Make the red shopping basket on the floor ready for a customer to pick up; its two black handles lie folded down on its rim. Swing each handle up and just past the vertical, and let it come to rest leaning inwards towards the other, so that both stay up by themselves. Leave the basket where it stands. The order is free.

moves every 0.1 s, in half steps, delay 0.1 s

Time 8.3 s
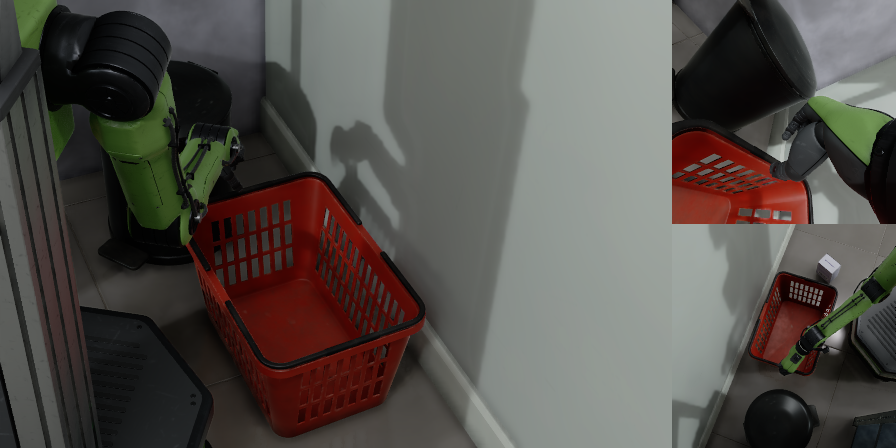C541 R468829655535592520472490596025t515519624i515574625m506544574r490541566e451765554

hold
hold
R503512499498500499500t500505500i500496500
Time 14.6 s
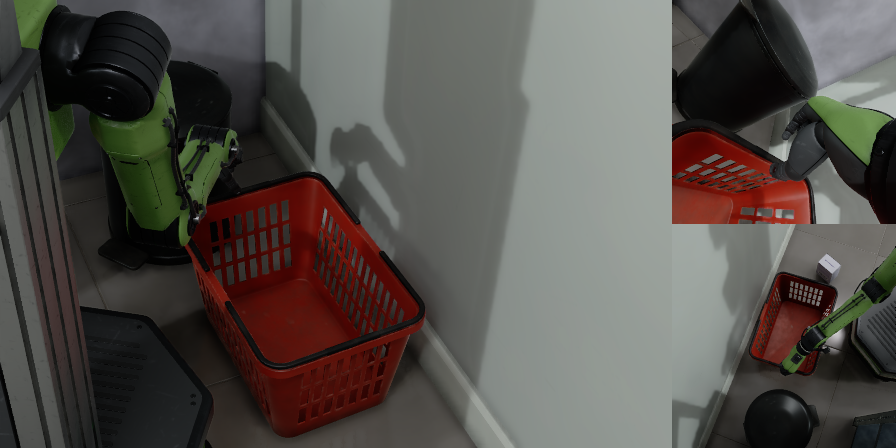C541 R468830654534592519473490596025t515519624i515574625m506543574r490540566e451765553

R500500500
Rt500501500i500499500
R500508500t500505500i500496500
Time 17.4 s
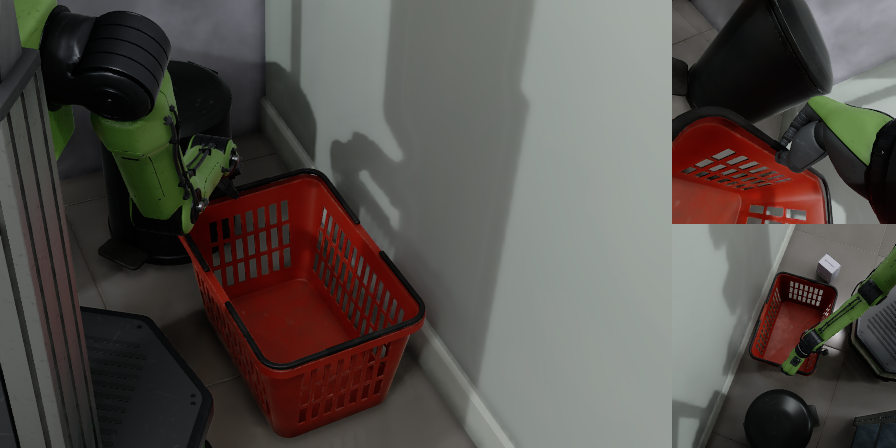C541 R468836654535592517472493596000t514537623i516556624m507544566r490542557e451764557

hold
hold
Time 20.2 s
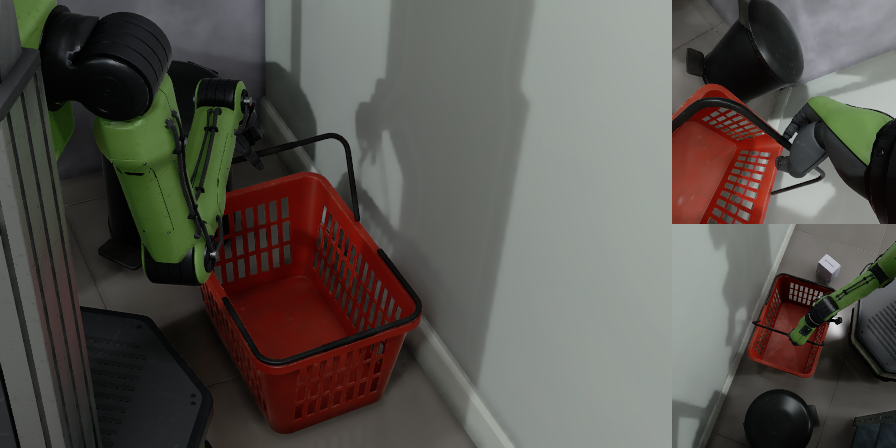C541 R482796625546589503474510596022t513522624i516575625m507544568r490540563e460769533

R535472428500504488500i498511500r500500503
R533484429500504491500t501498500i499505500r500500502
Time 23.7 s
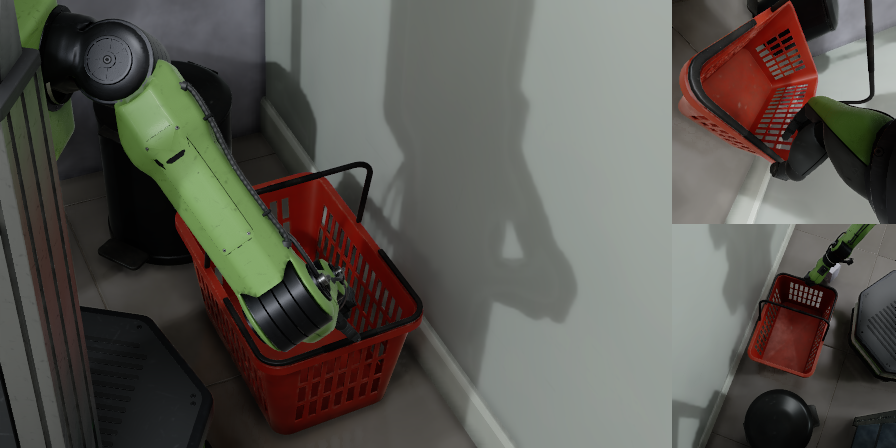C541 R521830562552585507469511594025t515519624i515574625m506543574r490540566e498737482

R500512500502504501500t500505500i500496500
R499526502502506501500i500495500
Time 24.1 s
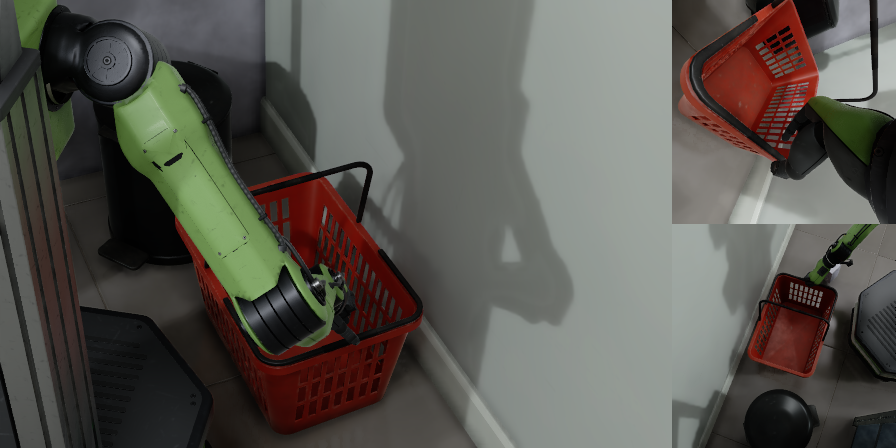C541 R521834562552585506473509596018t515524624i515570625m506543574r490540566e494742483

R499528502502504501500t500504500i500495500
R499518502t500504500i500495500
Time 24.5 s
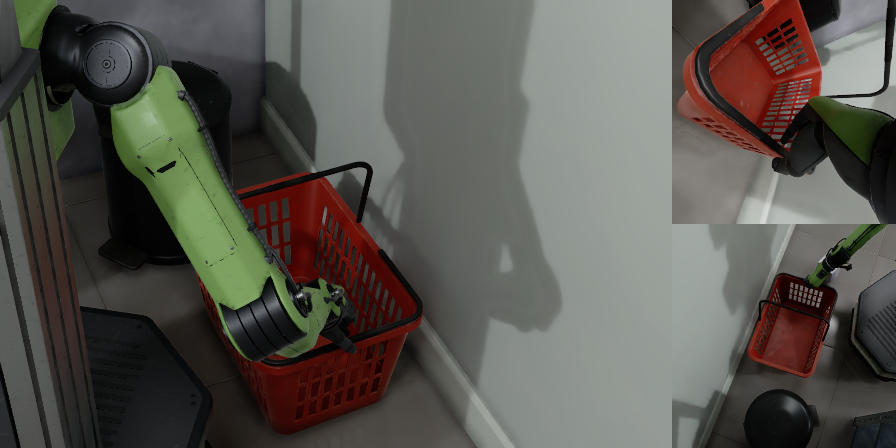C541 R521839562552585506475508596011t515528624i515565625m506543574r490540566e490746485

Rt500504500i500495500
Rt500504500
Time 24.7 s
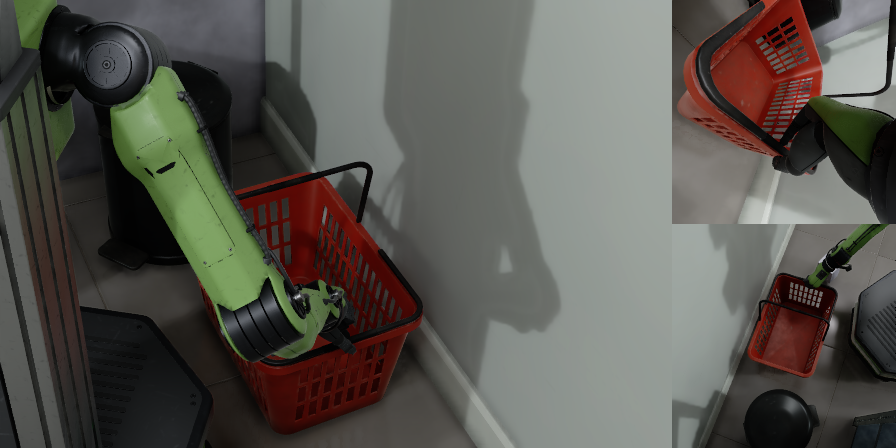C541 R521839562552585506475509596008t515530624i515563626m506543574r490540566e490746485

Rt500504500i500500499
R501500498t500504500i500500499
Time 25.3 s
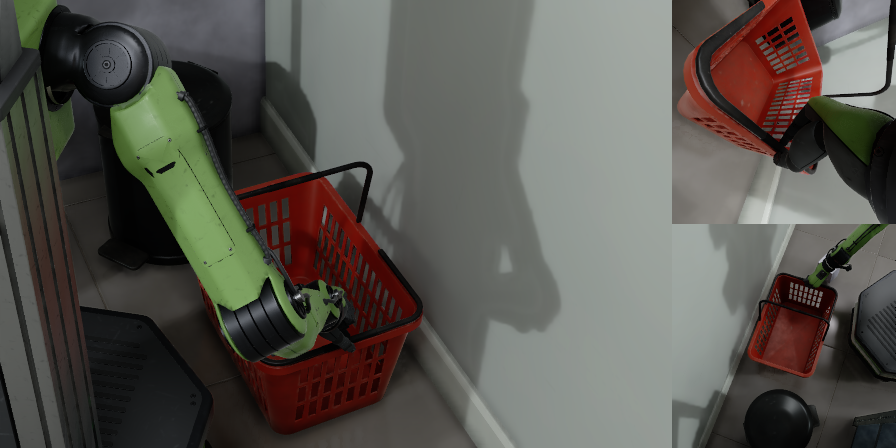C541 R521839562552585506475509596002t515535624i515561626m507544574r490540566e490746485

Rt503528487m500500497r500500497
Rt504529487i506470485m500500497r500500497
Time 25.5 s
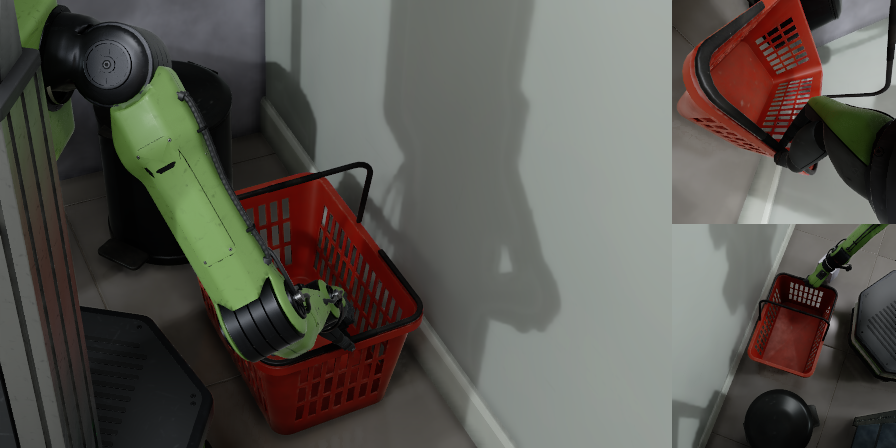C541 R521839562552585506475509596001t515536624i516559625m507544572r490540563e490746485

Rm500500497
Rm500500497r500500497
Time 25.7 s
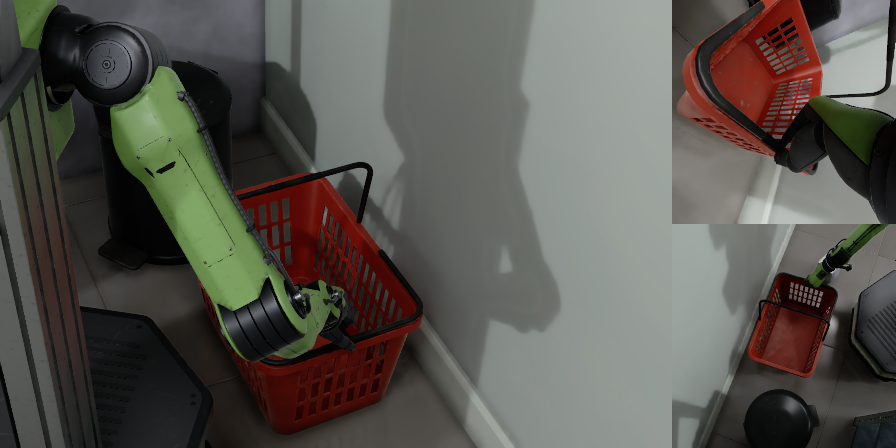C541 R521839562552585506475508596001t515536624i516559625m507544570r490540561e490746485

R500496500500498500500
R501492498501496498500m500500497r500501497
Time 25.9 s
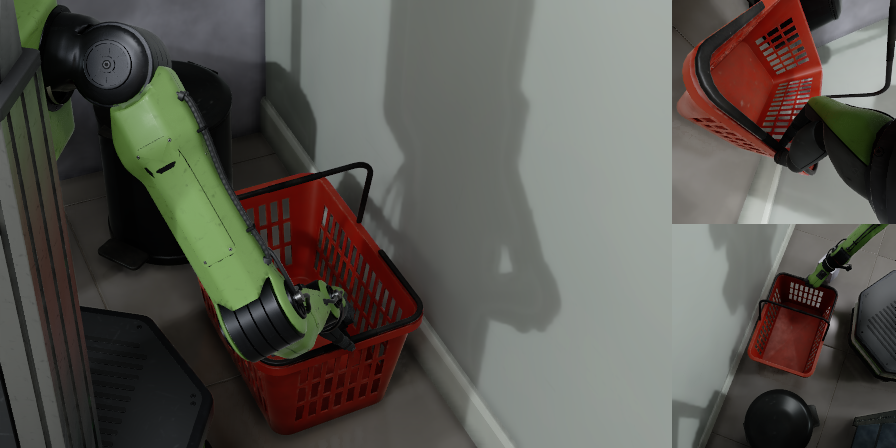C541 R521839562552585506475508596001t515536624i516559625m507544568r490540560e491745484

R501486498499494497500
R499486497499494497500i505475488m500500497r500501498
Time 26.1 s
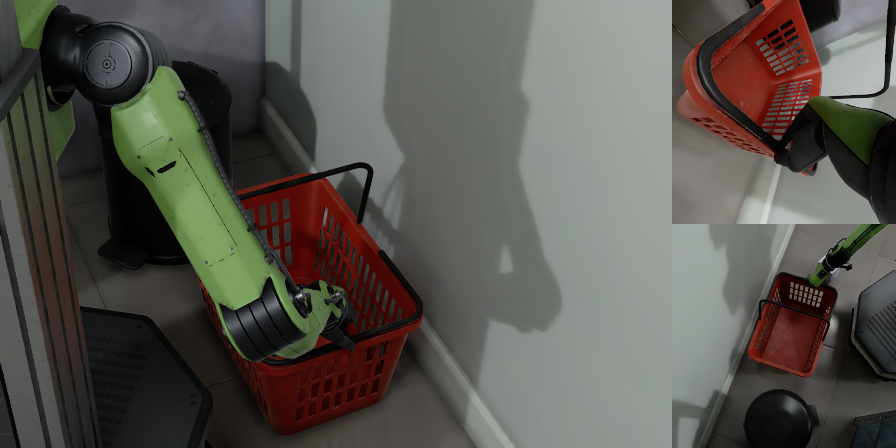C541 R521838562552585508473508596000t515536624i516556624m507544566r490541558e492744484

R501492498
Rt503519491i503484491m500501498r500501498
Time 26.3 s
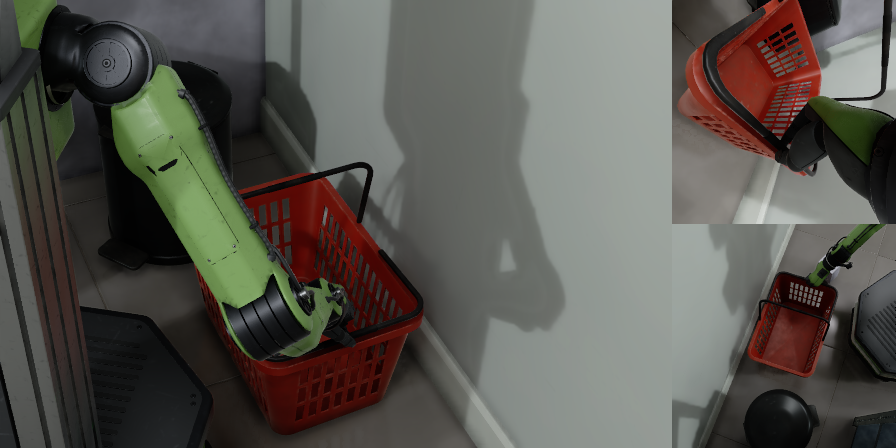C541 R521836562552585509471509595000t514542622i517550623m507544565r490542557e493743483

R499498502t504522489i504481489r500501499
Rt501494503i499505503m499499510r500498510
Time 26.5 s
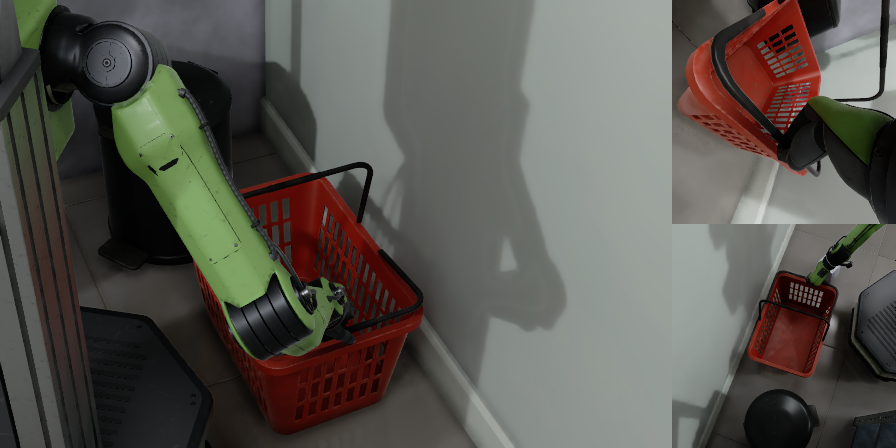C541 R521836562552585509471509595000t514542622i518550622m507545564r490542556e493743483

Ri499504503
Ri499502502
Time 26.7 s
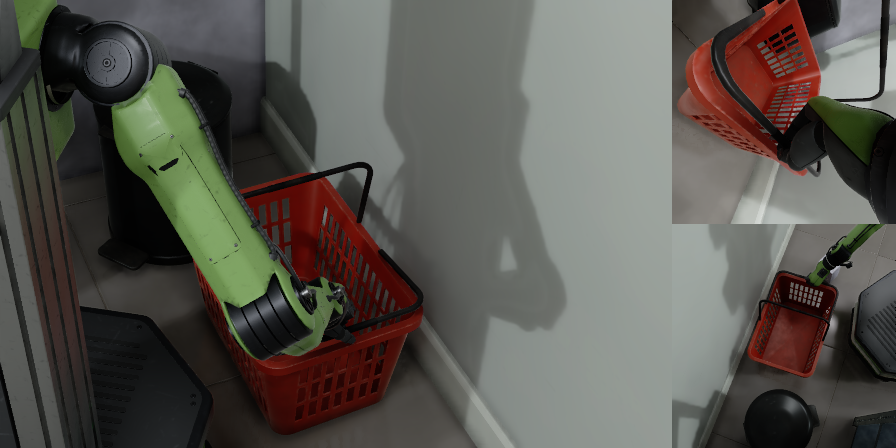C541 R521836562552585509471509595000t514539623i517552624m506543569r490540562e493743483

Ri500497500
Rt501513496i501491496r500501499
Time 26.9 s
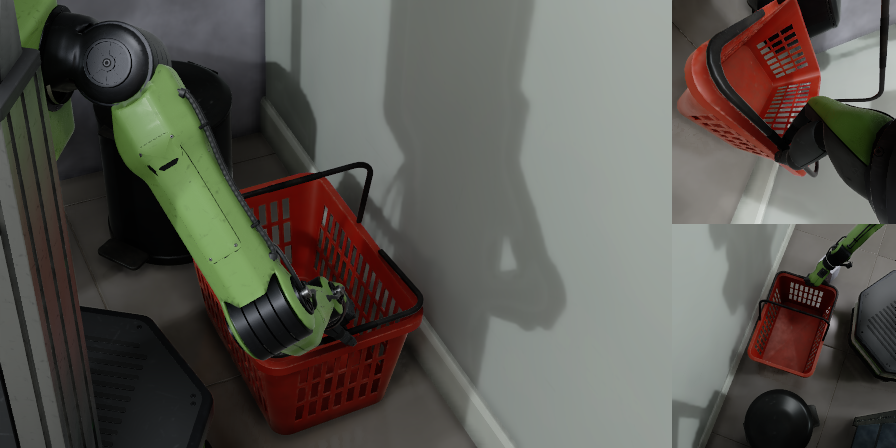C541 R521836562552585509471509595000t514536625i516554625m506543573r490540566e493743483

R500498500t503524491i504480491m501500497r500500497
R501496498501500503500t504527488i505477487
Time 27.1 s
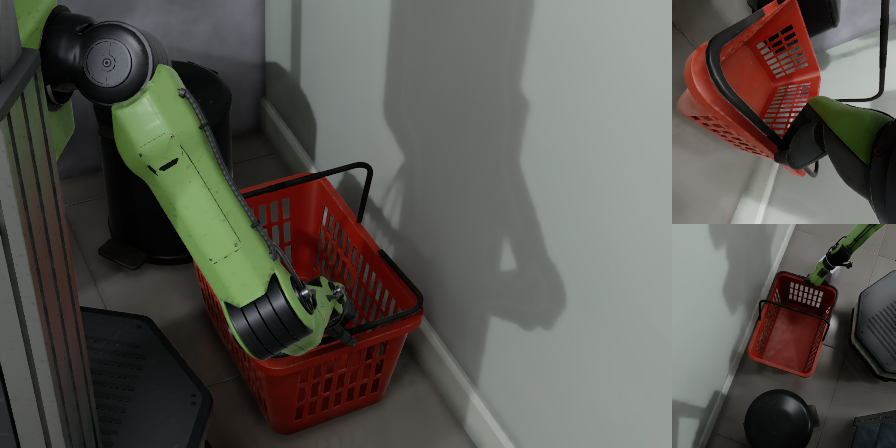C541 R521836562552585508471509595000t515539624i517551624m506543574r490540565e493743483

Rt503517493i503486493m500500497r500500497
Rt502512496i502491496m500500497r500500497
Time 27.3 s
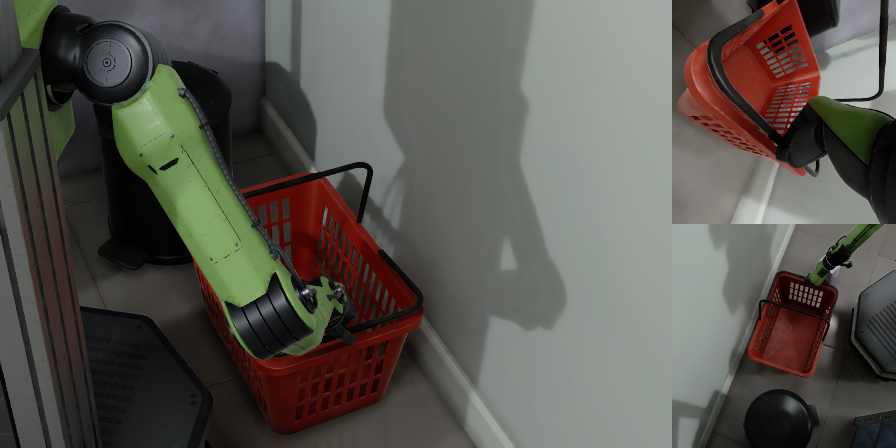C541 R521836562552585509471508595000t514541623i517550624m507543571r490540563e493742483

R499498502500500500500m500500497r500500497
Rm500500497r500500497
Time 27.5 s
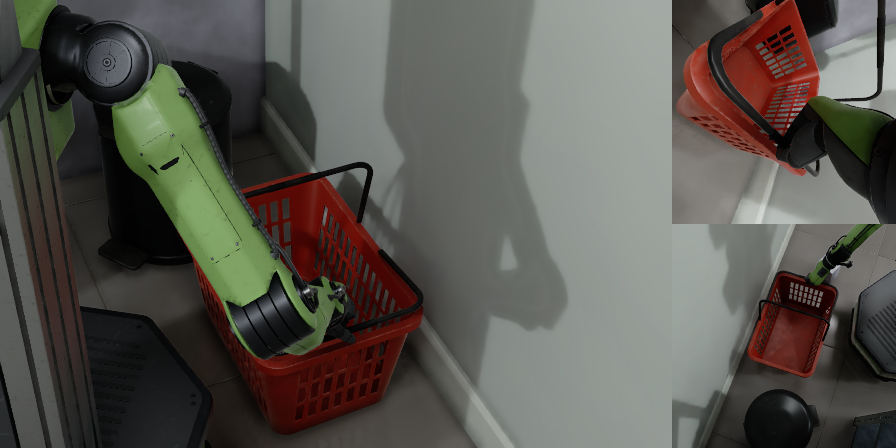C541 R521836562552585509471508595000t514541623i517551624m506543569r490540561e493742483

Rt501502499i499501500m500500505r500500505
R500498500t502508497i500494498m500500504r500500504
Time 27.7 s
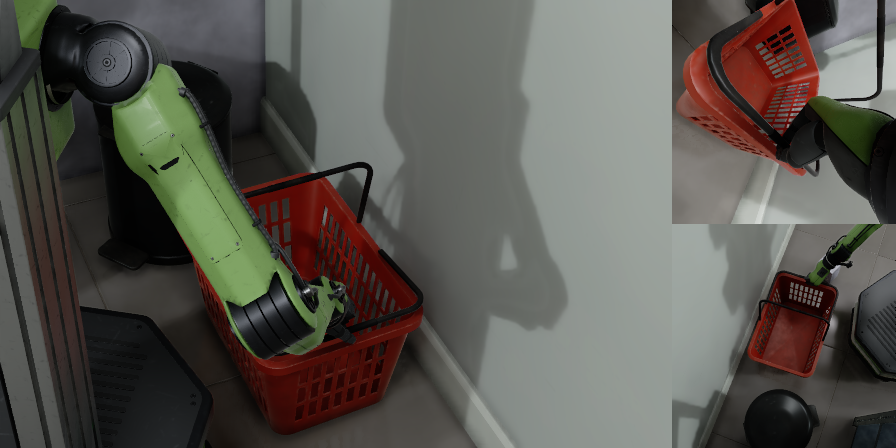C541 R521836562552585509471508595000t514541624i518551624m506543568r490540560e493742483

R500496500501502503500t503516494i502486494m500501500r500501500
R499490502503502506500t502512496i502489496m500500497r500500497
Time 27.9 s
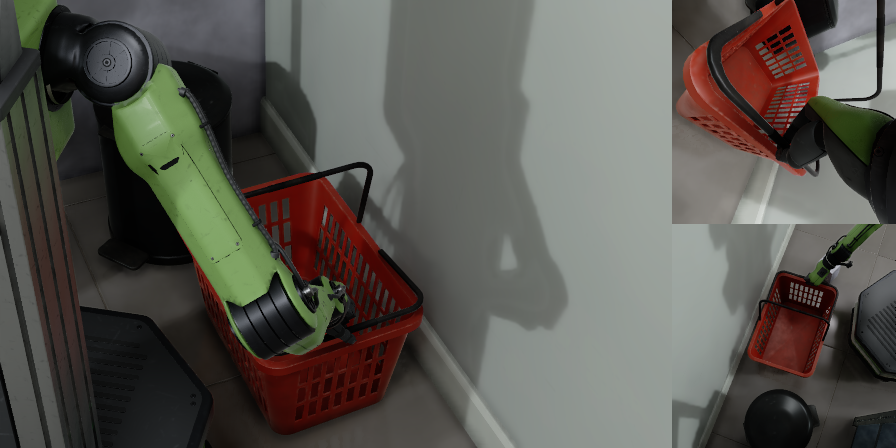C541 R521835562551585509471507595000t514541623i517552624m506543572r490540564e494742483

R498482504507502508500t502512496m500500497r500500497
R499468506508502514500m500500497r500500497
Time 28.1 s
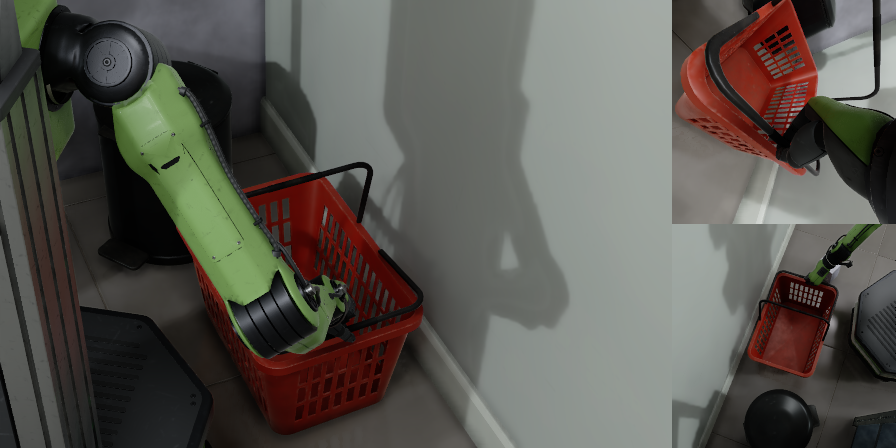C541 R521834562549587510472505596000t514541623i518551624m506543569r490540561e495740482

R497456510509502516500m500500497
R494448515508500518500m500500497r500501497
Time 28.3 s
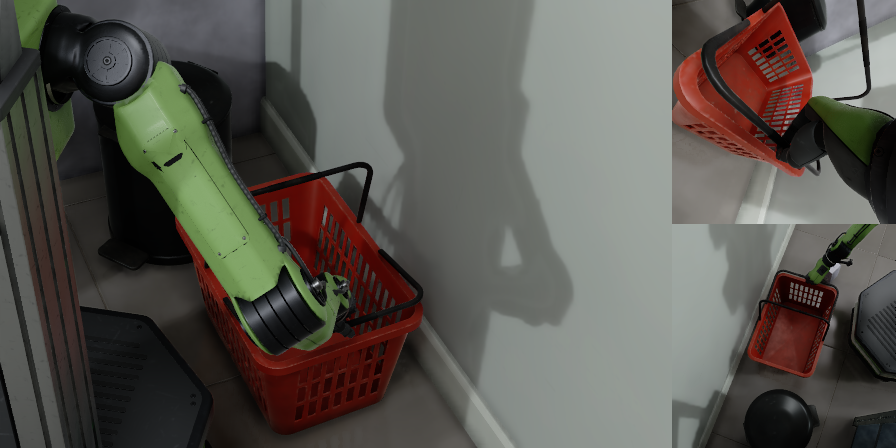C541 R521830563544589513472500596000t514541623i517551625m506544567r490541560e500736482

R492444518507498520500t502512496m500500497
R489442524504496518500r500501498
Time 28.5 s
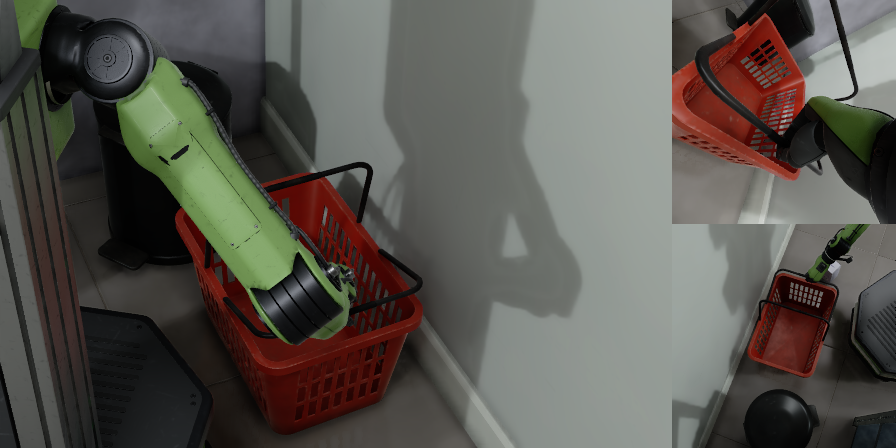C541 R520824565537591515472495596000t514541623i517551625m506544565r490541558e506729482

R487446527502496517500i501489495m500501498r500501499
R488454525499498513500t502512496r500501499
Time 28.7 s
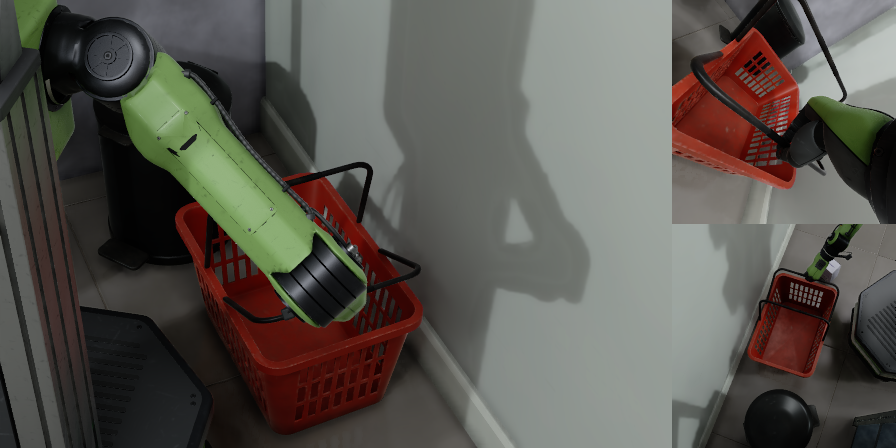C541 R518818568531594517471492595000t514542623i517552625m506544564r490542557e511723485

R492468518499498506500t503515494i503485493m500501499r500501499
R494484511t503518492i503483492
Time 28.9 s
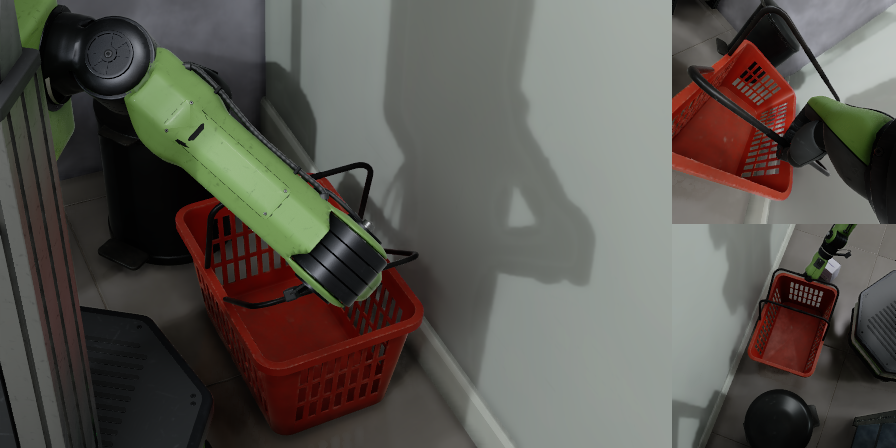C541 R516813571526595517470492595000t514543623i518552625m506545563r490543556e515719487

R498494504502500501500t504520491i503480490
R499498502t503522489i500478488
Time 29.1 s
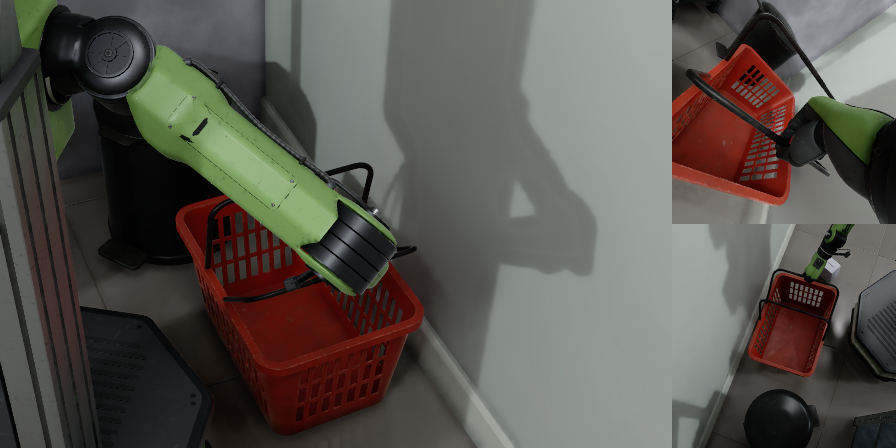C541 R516813571526595517470492595000t514544623i520551625m506545563r490543556e515719487

R500500500500500500500t505525488i503475486
Rt506526487i505474486
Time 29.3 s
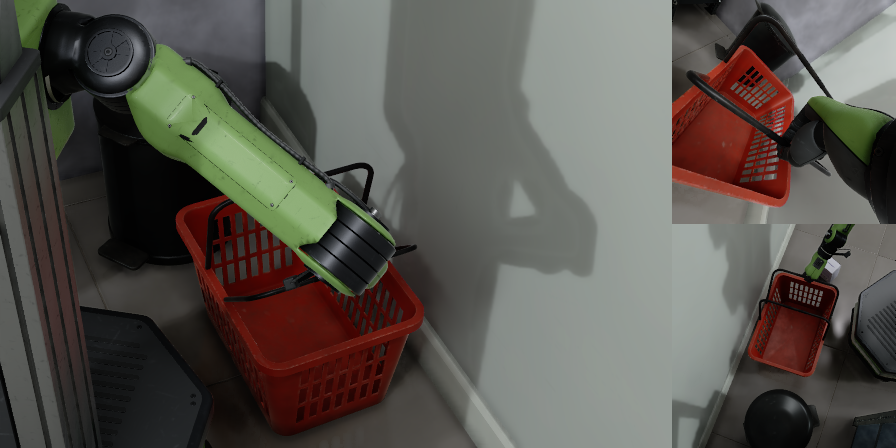C541 R516812571526595517471491595000t512544623i517551624m506545563r490543556e515719487

R499498506t503513495i502486494
R495492513501500498500t501500500i500501500
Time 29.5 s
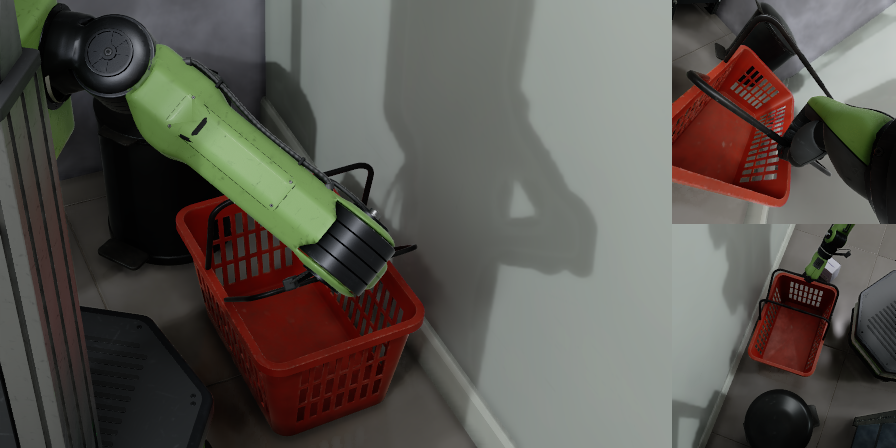C541 R516813571526595517471491595000t512544623i517551624m506545563r490543556e515719487

R488480525502500496500t501498500i500502500
R483466534501500494500t501497500i500503500
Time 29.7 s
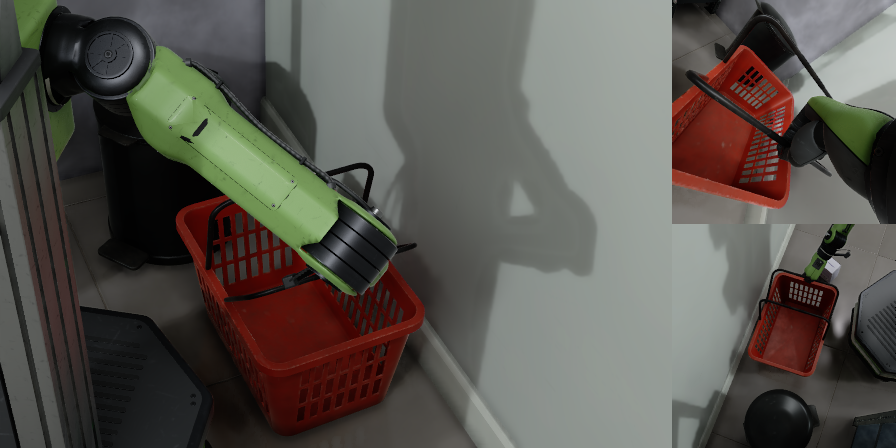C541 R515811573527595517471491595000t512542623i517553625m506545563r490543556e516719488

R478456545503502490500t501497500i500503500
R472450555507506488500t501492500i499508500m500500502r500499502
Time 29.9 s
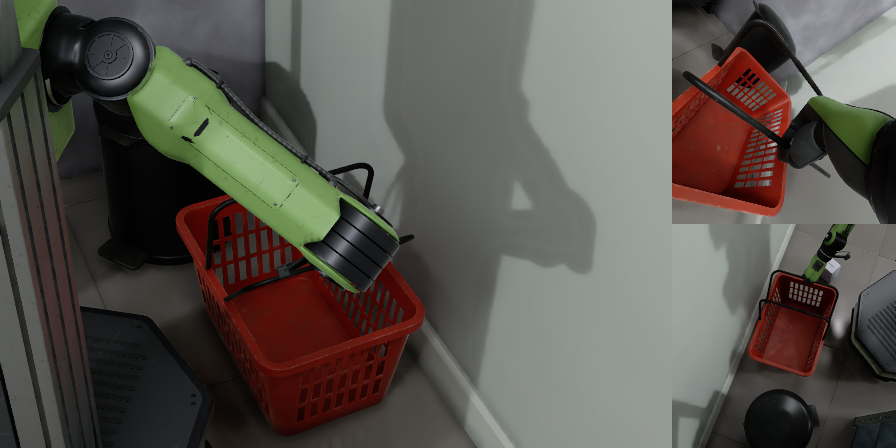C541 R513806579531594518471491595000t512540623i517554625m506545563r490543556e517719490

R468448562511508488500t502480501i498517501m500497504r500499505
R465452567516510491500t502475500i498518501m500500505r500499505
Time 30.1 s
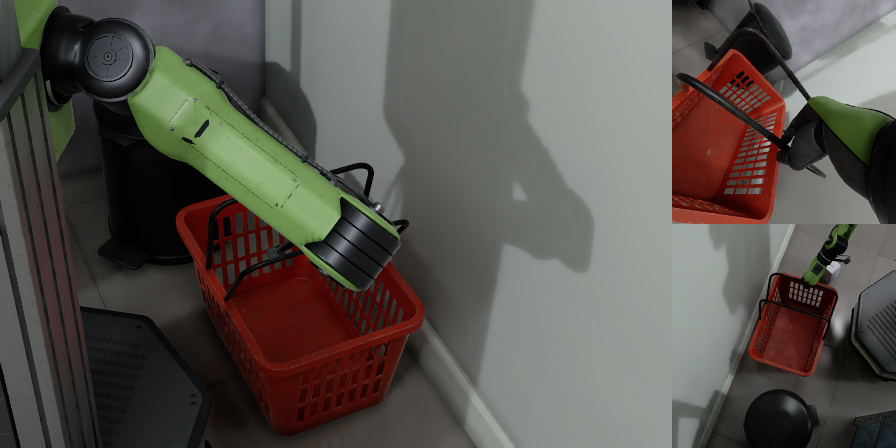C541 R510801584534592519473490596001t513535623i517559625m507545564r490542557e515724490

R466462570519514495500t503477499m500500504r500499506
R467470571518516496500t502485499m500500506r500499505
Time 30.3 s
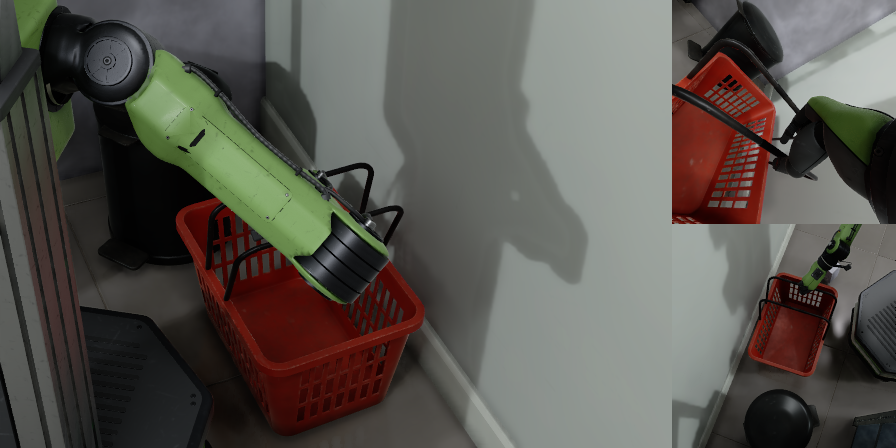C541 R506796592538589524476485596025t514518624i515572626m507544567r490542561e508733491

R469480568514514496500i500502500m500500506r500499504
R471490564508514498500t501499500
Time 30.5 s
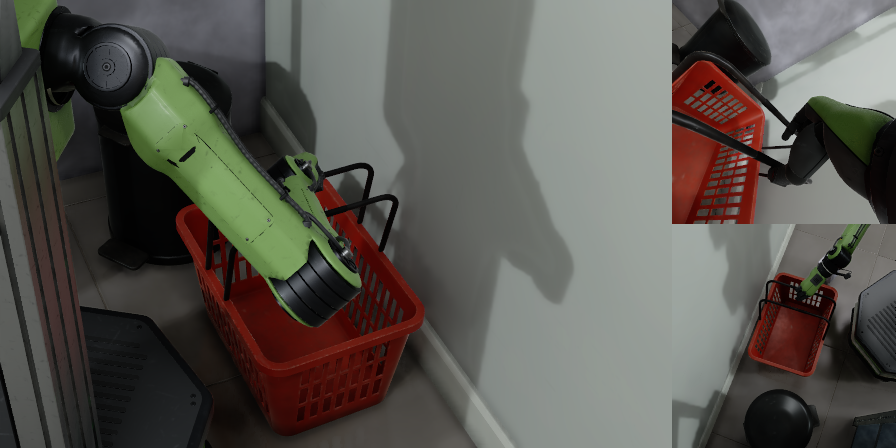C541 R503794599540587527482479596035t516509623i515574626m507543571r490541564e499744493

R477496558504512500500t500507501
R482498549502510501500t499510501m500500501
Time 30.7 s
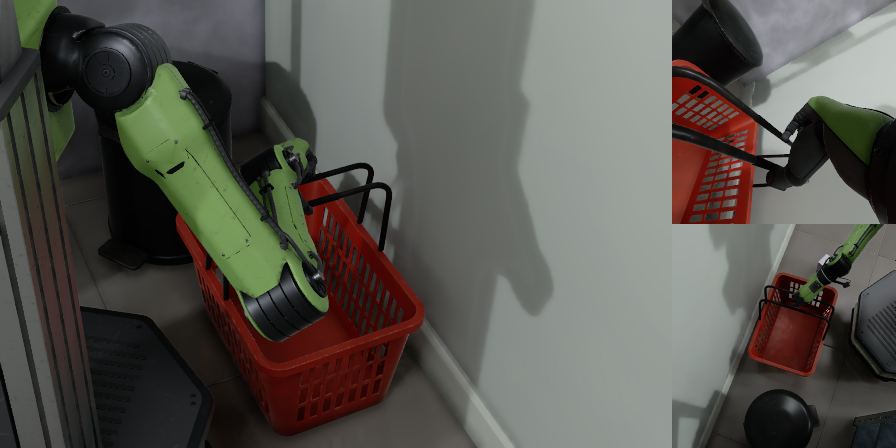C541 R500793606542587526487477596036t516508623i515575626m507544574r490540565e490753499

R487500536501506503500t499509501
R490502522499504502500
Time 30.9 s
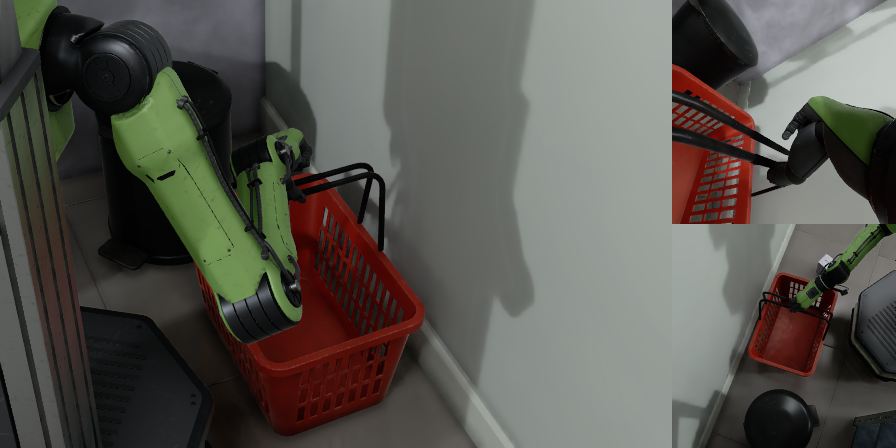C541 R498793611542587525490477597030t515515624i515575626m507544574r490540565e485758503

R494502511
hold
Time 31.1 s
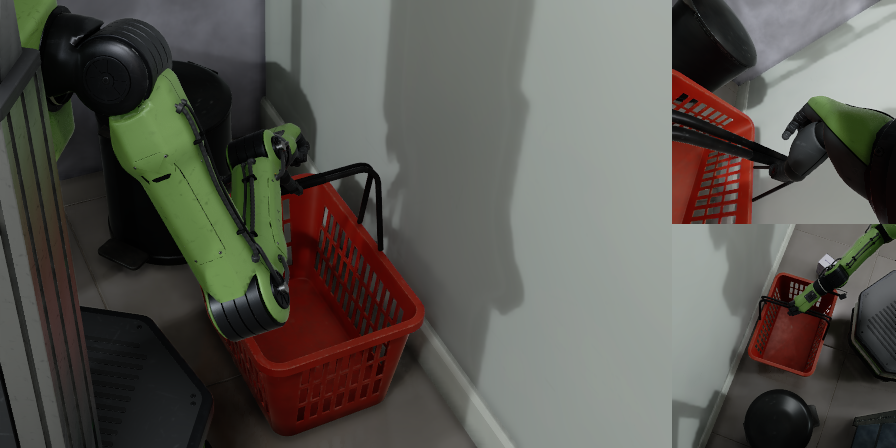C541 R498793613542587524491477597027t515517624i515575626m507544574r490540565e484759505

R499500502
hold
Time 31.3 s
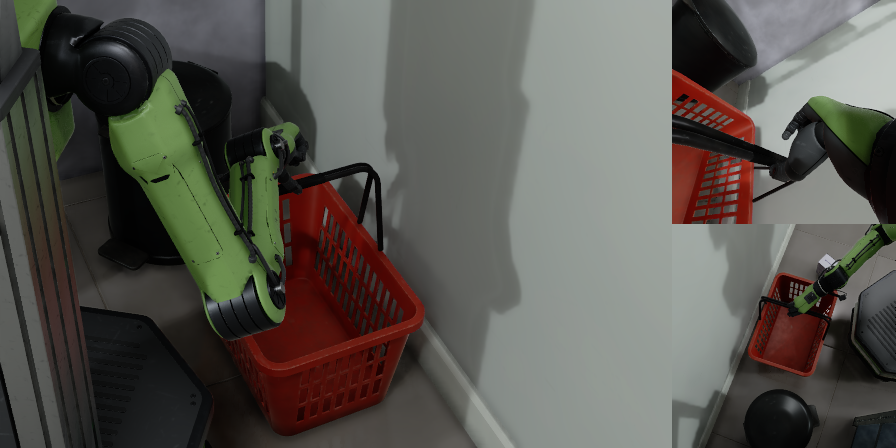C541 R497793613542587524491477597028t514517625i515575626m507544574r490540565e483759505

Rt501502500
R501496498t501494500i500508500
R503490495498500499500t501493500
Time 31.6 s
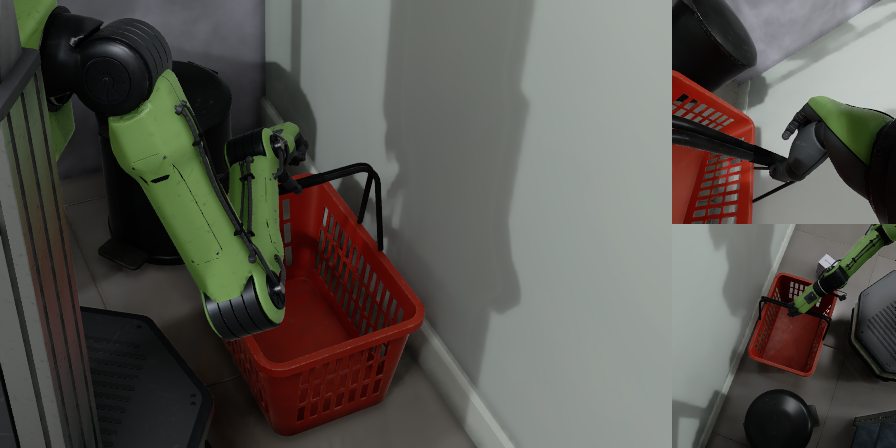C541 R498792613542587524491477597032t515514625i515579626m507544574r490540565e484759505

R505476491497500496500
R508458486497500494500t500498500
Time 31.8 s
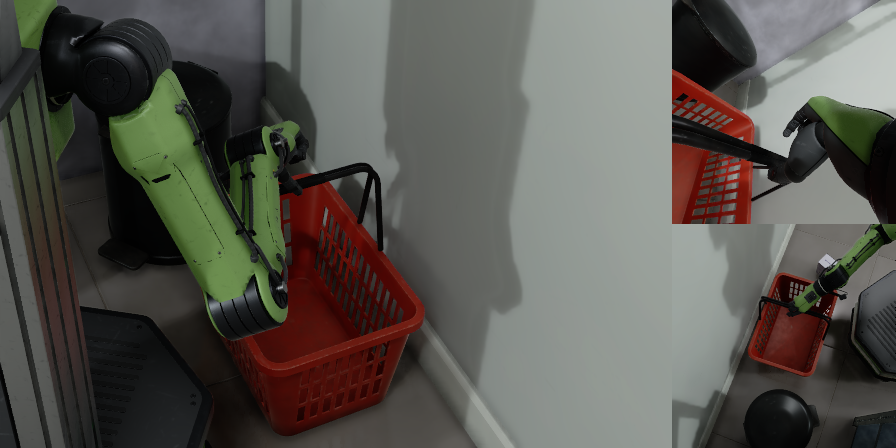C541 R498789612544587523491478597038t515510625i515583626m507544574r490540565e485758504

R510446482497500494500
R509440480496500491500
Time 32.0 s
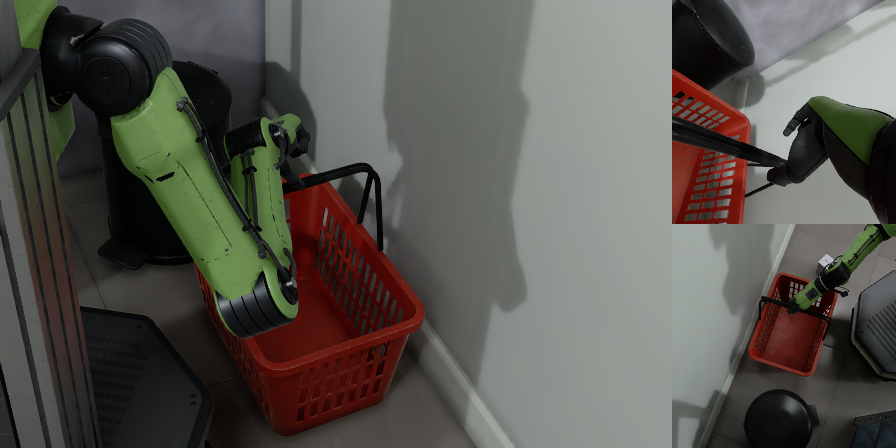C541 R499783610547586522490480597038t515510625i515583626m507544574r490540565e490755504

R507448483498500492500
R503464490498500495500
